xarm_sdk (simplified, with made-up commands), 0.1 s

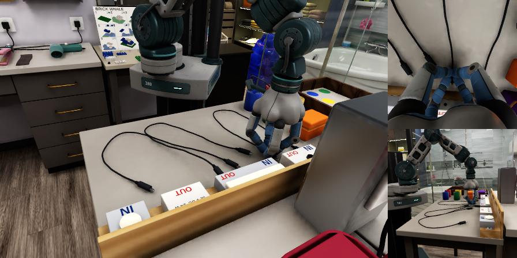R 396 404 18, 0 0 -100, -7 100 0, 7, tips 0 -10 153, 9 0 153, 0 15 156, -17 0 156. Base. Camera 908 334 360, -83 -20 -53, -26 96 5
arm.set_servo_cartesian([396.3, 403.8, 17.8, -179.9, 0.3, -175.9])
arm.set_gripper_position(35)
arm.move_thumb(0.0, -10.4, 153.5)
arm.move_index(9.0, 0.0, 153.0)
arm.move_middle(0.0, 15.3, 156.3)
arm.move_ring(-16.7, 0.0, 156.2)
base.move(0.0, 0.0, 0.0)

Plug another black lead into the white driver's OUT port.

arm.set_servo_cartesian([396.0, 404.0, 17.5, -179.9, 0.2, -175.9])
arm.set_gripper_position(0)
arm.move_thumb(0.0, -7.4, 152.5)
arm.move_index(3.0, 0.0, 150.0)
arm.move_middle(0.0, 1.3, 149.3)
arm.move_ring(-3.7, 0.0, 149.2)
base.move(-0.1, 0.0, 0.0)
